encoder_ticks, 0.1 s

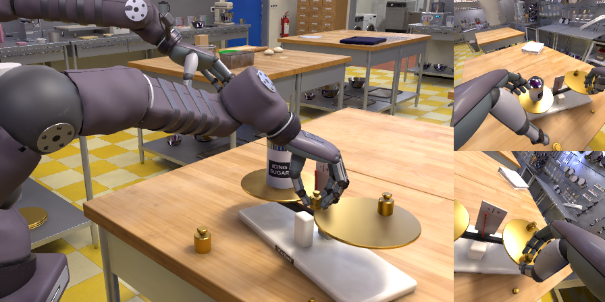R joints -24 48 21 81 -77 50 75, 700 146 193, 10 1 -99, 99 9 10, 15, tips 15 25 139, 21 55 141, 3 55 140, -12 50 136, -27 52 121. L joints 1 -17 -6 112 -12 37 30, 499 373 332, 25 -43 -87, -86 -50 0, 102, tips 15 17 139, 21 -101 140, 4 -100 141, -13 -101 136, -28 -104 121. Torso joints 536. Camera 522 -628 575, 1 94 -34, 100 -1 -1
1772,2599,2290,2966,1172,2620,2896,15,15,25,139,21,55,141,3,55,140,-12,50,136,-27,52,121,2062,1856,1981,3317,1909,2474,2395,102,15,17,139,21,-101,140,4,-100,141,-13,-101,136,-28,-104,121,536

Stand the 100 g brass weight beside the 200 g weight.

1787,2665,2302,2819,1205,2633,2784,0,16,38,137,20,48,139,4,51,139,-12,50,136,-27,53,121,2062,1856,1980,3316,1910,2475,2394,103,15,17,139,21,-101,141,4,-100,141,-12,-102,136,-28,-104,121,536
